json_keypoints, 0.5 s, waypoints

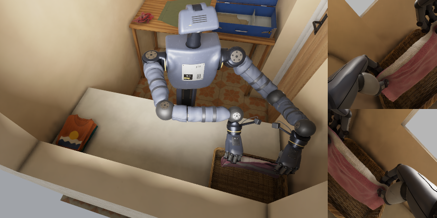R 573 157 197, 14 -1 -99, 99 -5 14, 3, tips 15 41 122, 22 60 126, 4 58 125, -13 53 122, -28 55 109. L 629 340 197, 12 -7 -99, -86 49 -14, 4, tips 19 -40 123, 21 -60 126, 4 -59 126, -13 -53 121, -28 -55 109. Base. Camera 897 -134 1110, -56 -4 -82, 2 100 -6
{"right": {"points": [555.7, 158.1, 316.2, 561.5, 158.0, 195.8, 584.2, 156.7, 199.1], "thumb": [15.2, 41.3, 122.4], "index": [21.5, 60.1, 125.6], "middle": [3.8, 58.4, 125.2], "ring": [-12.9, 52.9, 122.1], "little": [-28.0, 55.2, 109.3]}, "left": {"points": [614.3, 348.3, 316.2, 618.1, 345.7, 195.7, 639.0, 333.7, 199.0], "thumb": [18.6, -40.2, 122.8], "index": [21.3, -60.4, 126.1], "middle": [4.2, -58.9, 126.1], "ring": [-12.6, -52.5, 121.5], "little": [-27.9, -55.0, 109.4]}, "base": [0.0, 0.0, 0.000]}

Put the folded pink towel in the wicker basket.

{"right": {"points": [569.3, 157.1, 217.2, 569.2, 157.0, 96.8, 589.1, 156.0, 98.4], "thumb": [17.5, 56.0, 116.4], "index": [20.4, 47.6, 121.1], "middle": [4.5, 52.7, 122.4], "ring": [-12.9, 52.8, 122.1], "little": [-28.0, 55.6, 109.4]}, "left": {"points": [627.0, 344.5, 217.2, 626.4, 344.5, 96.8, 643.7, 334.5, 98.4], "thumb": [17.6, -57.2, 115.7], "index": [20.3, -46.3, 121.0], "middle": [4.5, -52.0, 123.0], "ring": [-12.6, -52.8, 121.4], "little": [-27.9, -54.9, 109.4]}}
